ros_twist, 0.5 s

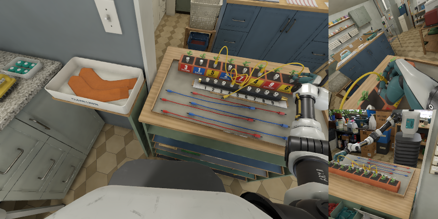R 631 -639 122, 88 27 -40, 28 -96 -3, 1, tips 18 35 105, 20 57 107, 7 45 62, -10 44 55, -22 42 50. Base. Head 3 57. Camera 70 -2 631, 53 3 -85, 6 -100 -1

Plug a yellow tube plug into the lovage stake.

twist: {linear: {x: -0.002, y: -0.001, z: -0.007}, angular: {x: 0.00, y: 0.00, z: 0.00}}
gripper: {position: 0.000}
thumb: {thumb_x: 0.004, thumb_y: 0.015, thumb_z: -0.008}
index: {index_x: 0.002, index_y: -0.013, index_z: -0.009}
middle: {middle_x: 0.000, middle_y: 0.000, middle_z: 0.000}
ring: {ring_x: 0.000, ring_y: 0.000, ring_z: 0.002}
little: {little_x: 0.001, little_y: 0.000, little_z: 0.002}
cmd_vel: {linear: {x: 0.000, y: 0.000}, angular: {z: 0.000}}
head: {pan: 0.00, tilt: 0.00}
